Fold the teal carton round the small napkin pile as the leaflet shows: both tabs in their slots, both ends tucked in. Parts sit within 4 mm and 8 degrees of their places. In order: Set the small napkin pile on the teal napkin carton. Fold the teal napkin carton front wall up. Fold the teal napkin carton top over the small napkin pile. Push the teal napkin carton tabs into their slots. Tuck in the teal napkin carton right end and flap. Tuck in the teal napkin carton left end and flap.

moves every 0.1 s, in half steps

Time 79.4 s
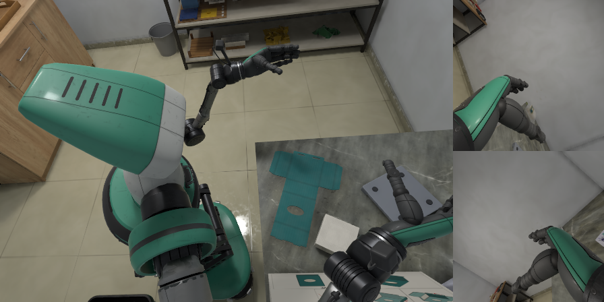C555 R571601302530489595595491469096t515488623i521606624m504606625r487607622l472604602e478651215 L530624413583482447446498416096t515512623i521394624m504394625r487393622l472396602e436709417

hold
B500501498
B499504493
B497508485
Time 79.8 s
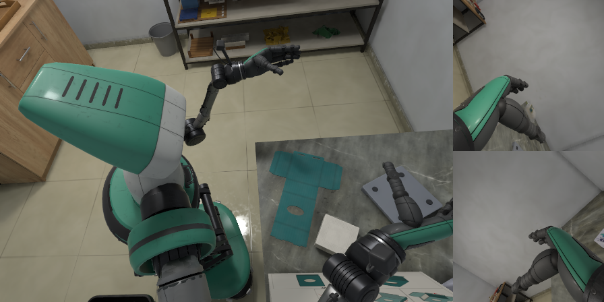C555 R571601301530489595594491469096t515488623i521606624m504606625r487607622l472604602e477651215 L530624412583482447446498416096t515512623i521394624m504394625r487393622l472396602e437709418

B496512477
B495516470
R497498502 B494521464
B493524457
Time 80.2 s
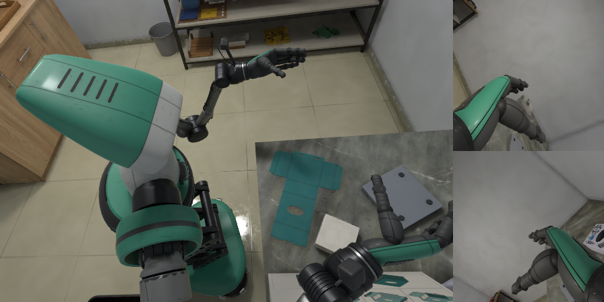C555 R562601293540489591591491459096t515488623i521606624m504606625r487607622l472604602e463651217 L533624408577482439437498422096t515512623i521394624m504394625r487393622l472396602e440709422

B492527450
B491530444
B490534439
B490537434
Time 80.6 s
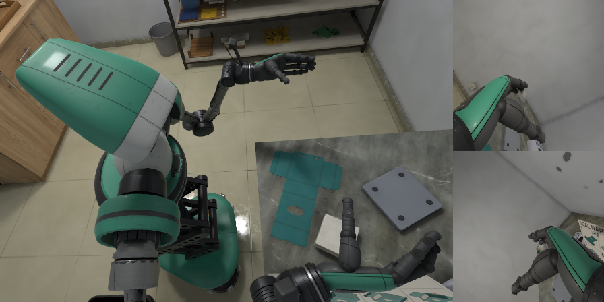C555 R545601281555489583582491444096t515488623i521606624m504606625r487607622l472604602e436651223 L536624399565482426425498434096t515512623i521394624m504394625r487393622l472396602e447709429

B490539430
B489541426
L501500502 B488543423
B488544420
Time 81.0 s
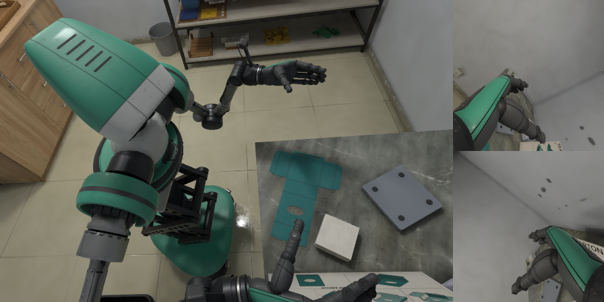C555 R521601271572489568568491427096t515488623i521606624m504606625r487607622l472604602e402651238 L539624388547482413412498453096t515512623i521394624m504394625r487393622l472396602e458709436

B489545417
B489547416
B488547416
B488547416
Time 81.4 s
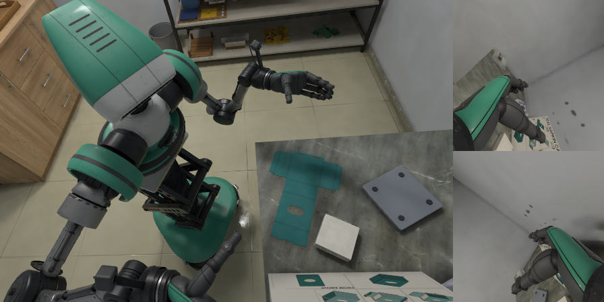C555 R492601266587489548547491412096t515488623i521606624m504606625r487607622l472604602e369651264 L539624375524482405403498476096t515512623i521394624m504394625r487393622l472396602e473709442

B488546416
B488545418
B488544420
B489543423
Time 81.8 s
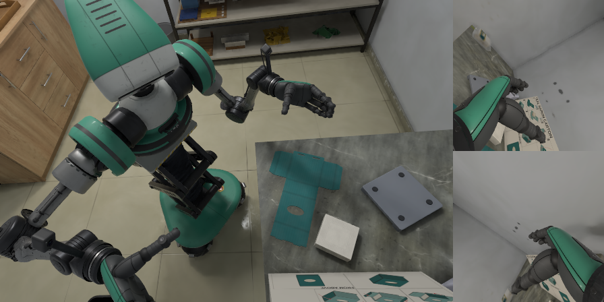C555 R463601268596489525524491403096t515488623i521606624m504606625r487607622l472604602e343651296 L535624362500482402400498501096t515512623i521394624m504394625r487393622l472396602e488709443

B489541426
B489539430
B490536434
B491533439
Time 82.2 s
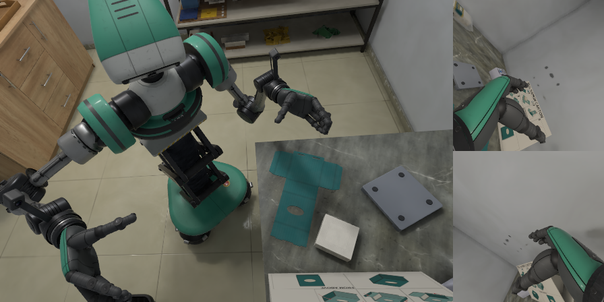C555 R440601276599489505504490401096t515488623i521606624m504606625r487607622l472604602e328651329 L530624352479482404402498522096t515512623i521394624m504394625r487393622l472396602e501709441

B492530445
B492527451
B493524457
B494520464
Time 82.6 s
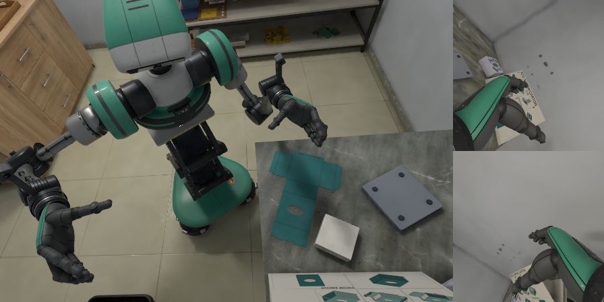C555 R426601283599489491490491401096t515488623i521606624m504606625r487607622l472604602e322651353 L526624346466482408406498535096t515512623i521394624m504394625r487393622l472396602e510709438

B495516471
B496512478
B497508485
hold
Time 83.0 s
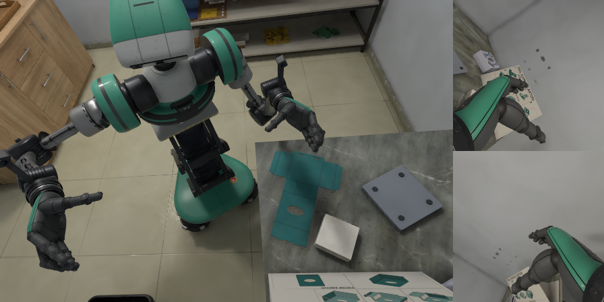C555 R420601287598489485484491402096t515488623i521606624m504606625r487607622l472604602e320651365 L524624344461482410409498540096t515512623i521394624m504394625r487393622l472396602e514709437

hold
hold
hold
hold
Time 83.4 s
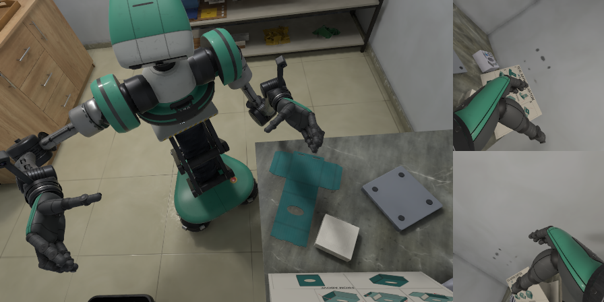C555 R420601286598489485484491402096t515488623i521606624m504606625r487607622l472604602e320651365 L523624344460482410409498541096t515512623i521394624m504394625r487393622l472396602e514709437

hold
hold
hold
hold
R502506499e502510496 L500506500e490508492
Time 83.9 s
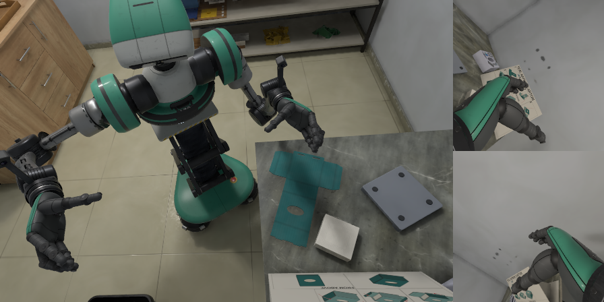C555 R420601286598489485484491402096t515488623i521606624m504606625r487607622l472604602e320651365 L523624344460482410409498541096t515512623i521394624m504394625r487393622l472396602e514709437

R502520499e506532491 L502520499e478526481
R502536496e510558486 L502536496e474544471
R503550493503500501500e513578484 L501548494501500502500e473556470
R504558495e517590482 L501558494e470560476
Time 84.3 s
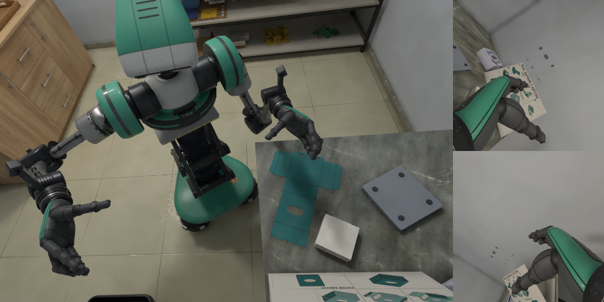C555 R420609286598490485484491402096t515488623i521606624m504606625r487607622l472604602e322663363 L524632343461482410409497541096t515512623i521394624m504394625r487393622l472396602e508718432

R502552499e518588484 L501554497e477558479
R501544502e518582484 L504558495503500501500e487556484
R501540502e517574482 L508562490506500501500e498552489
R500536500e515570483 L509566485505500504500e503552493
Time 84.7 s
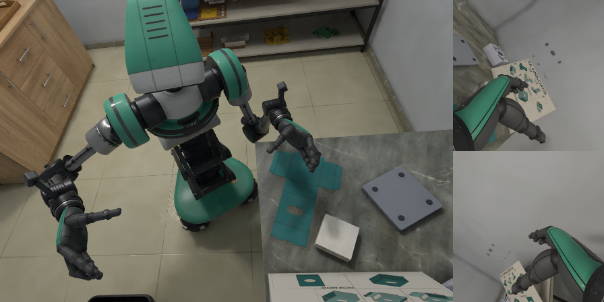C555 R421621285598490485484492402096t515488623i521606624m504606625r487607622l472604602e326681359 L525648341461484409409495540096t515512623i521394624m504394625r487393622l472396602e505730429

R500538500e518572481 L510574482505500504500e502556499
R499538503e520576480 L509580480507500503500e500558500
R498536504e524578477 L510580482507500503500e501556497
R499526506e523570473 L509566485507500503500e507554488
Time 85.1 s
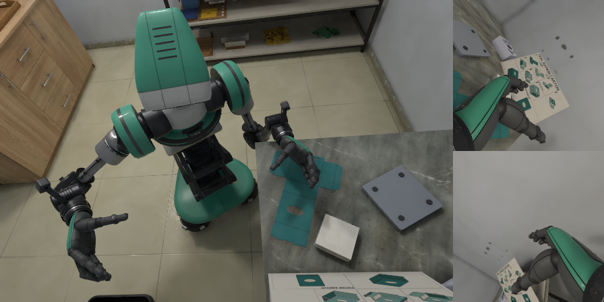C555 R421629285598490484484492402096t515488623i521606624m504606625r487607622l472604602e331697354 L527663337461487409409491540096t515512623i521394624m504394625r487393622l472396602e505742429

R497512507497498499500e520552472 L506542491504500502500e512540482
R497498507e515528483 Le508516490
hold
hold
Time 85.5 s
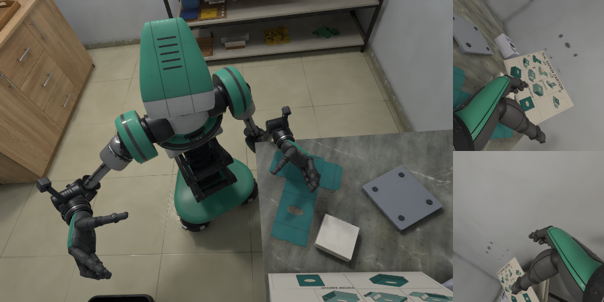C555 R420629286598489485484490402096t515488623i521606624m504606625r487607622l472604602e334704350 L528668336461488409409490540096t515512623i521394624m504394625r487393622l472396602e507747426

hold
L501504497
hold
Ri498500500m500487500r500495501
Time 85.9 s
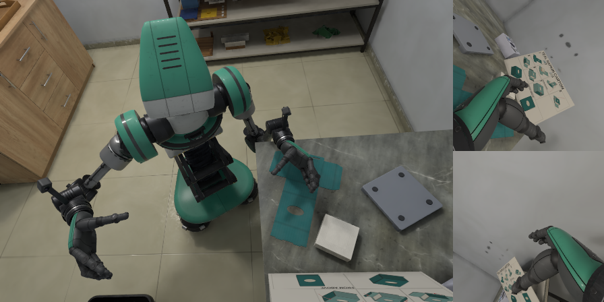C555 R420630286598489485484491402096t515488623i521606624m504606625r487607622l472604602e334704351 L528668336461489409409489540096t515512623i521394624m504394625r487393622l472396602e506747427

Ri496500500m500461491r500472499l501485506
Ri495500500m501444468r501440477l505454502
Rm502455454r502443452l507437477
Ri498500500m502479461r505469448l506455454
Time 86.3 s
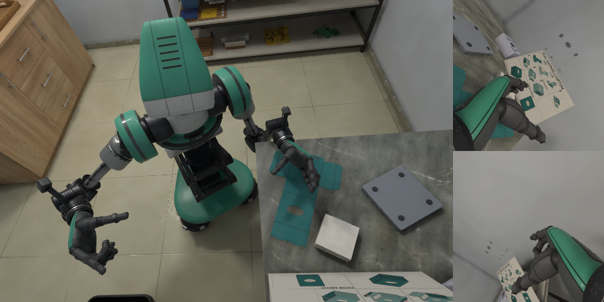C555 R420630287598489485484491402072t515488623i516604624m505546586r490542586l477544593e334704351 L528668336461489409409490540096t515512623i521394624m504394625r487393622l472396602e506747427

Rm501495480r502494469l504484459
Rr500500490l500500480
Rr500500498l501500497
Rr500500499l501500497 Li500499500
Rl501500498 Lt500505498i500493497m500497498r500499500
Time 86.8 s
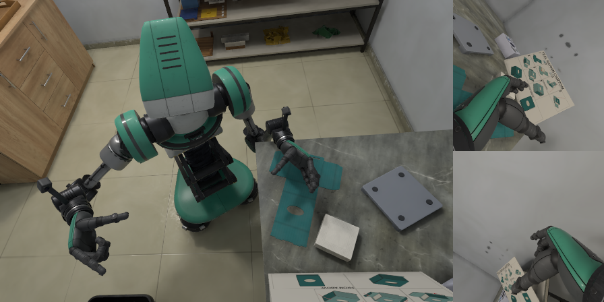C555 R420630287598489485484491402072t515488623i515606624m506544575r490540567l479539561e334704351 L528668336461489409409490540096t515512623i521394624m504394625r487393622l472396602e506747427

Lt500513493i500485492m500489494r500493496l500497498
Rl500500499 Lt500519488i500480487m500483489r500487492l499491494
Lt500518487i500482486m500484488r500485489l498483486
Lt499512490r500485488l498483484
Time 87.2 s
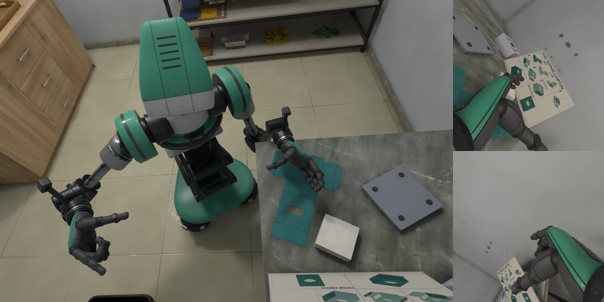C555 R420630287598489485484491402072t515488623i515606624m506544575r490540566l479539560e334704351 L528668336461489409409490540096t515533610i521374611m504376613r487379612l471383593e506747427

Lt500506494i500494494m500492493
Lt500502497r500493494l499495494
hold
hold
R503502501
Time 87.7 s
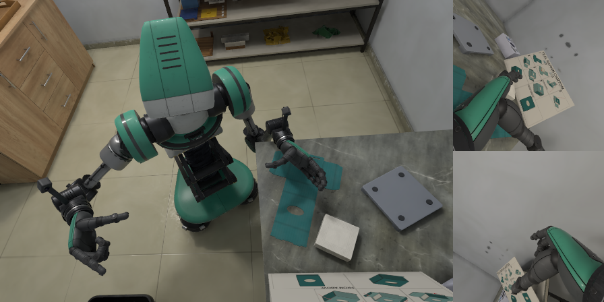C555 R420630287598489485484491402072t515488623i515606624m506544575r490540566l479539560e334704351 L528668336461489409409489540096t515536606i521370607m504370608r487369604l469375584e506747427

R509508499501500502500e507506493
R519516500503498505500e514512488
R527522501503494508500e521514484
R537526505503492512500e525514479
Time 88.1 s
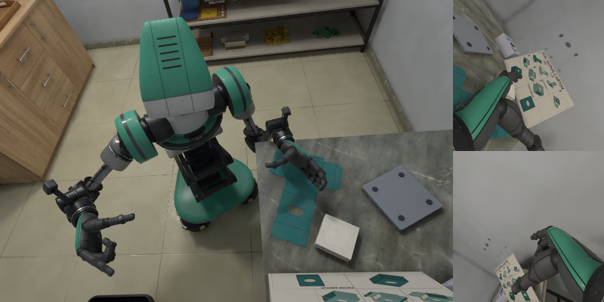C555 R424633287599493487487492401072t515488623i515606624m506544575r490540566l479539560e336706349 L528668336461489409409490540096t515536606i521370607m504370608r487369604l469375584e506747427

R549532506503490515500e532514472
R563534512502488518500e539514468
R575536523500484522500e545512463
R587534534498480525500e552506459
